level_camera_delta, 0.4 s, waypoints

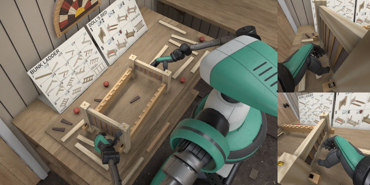R 96 1235 996, -35 71 -61, -87 0 50, 50, tips 15 14 124, 21 79 126, 4 80 125, -12 80 122, -27 82 110. L -150 1234 587, 29 82 49, 87 0 -50, 50, tips 15 -15 124, 20 -80 125, 4 -79 126, -13 -80 122, -28 -81 110. Base. Camera 1320, 0 82 58, 100 0 0

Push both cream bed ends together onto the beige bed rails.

R499500498500499500501t500500500i501501499r500500500l500500500 L502500503500501500499t500500500i502500500r500500500l500501500 B500500500
